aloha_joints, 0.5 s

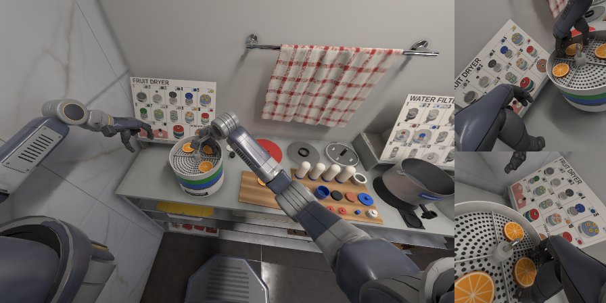R joints -12 52 -38 71 24 -75 5, 552 127 988, 6 -4 -100, 72 70 2, 45, tips 15 5 125, 15 85 126, 6 44 66, -10 41 59, -22 41 53. L joints 80 81 -81 90 93 -64 -20, 498 382 1052, 0 0 -100, -90 44 0, 69, tips 15 -5 124, 24 -88 125, 6 -89 125, -10 -40 66, -21 -39 59. Torso joints 644. Base. Head 5 50. Camera 111 9 1500, 64 6 -77, 9 -100 0
[1.404, 1.406, -1.415, 1.568, 1.618, -1.110, -0.354, 0.71, 0.015, -0.005, 0.124, 0.024, -0.088, 0.125, 0.006, -0.089, 0.125, -0.010, -0.040, 0.066, -0.021, -0.039, 0.059, -0.214, 0.904, -0.664, 1.231, 0.413, -1.303, 0.092, 0.47, 0.015, 0.005, 0.125, 0.015, 0.085, 0.126, 0.006, 0.044, 0.066, -0.010, 0.041, 0.059, -0.022, 0.041, 0.053, 0.644, 0.000, 0.000, 0.000, 0.088, 0.873]

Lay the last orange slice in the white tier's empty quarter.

[1.404, 1.406, -1.415, 1.568, 1.618, -1.110, -0.354, 0.72, 0.015, -0.005, 0.124, 0.024, -0.089, 0.125, 0.006, -0.089, 0.125, -0.010, -0.040, 0.065, -0.021, -0.039, 0.059, -0.217, 0.924, -0.657, 1.239, 0.421, -1.329, 0.094, 0.49, 0.015, 0.004, 0.125, 0.015, 0.088, 0.125, 0.006, 0.044, 0.073, -0.010, 0.041, 0.064, -0.021, 0.040, 0.058, 0.644, 0.000, 0.000, 0.000, 0.090, 0.870]
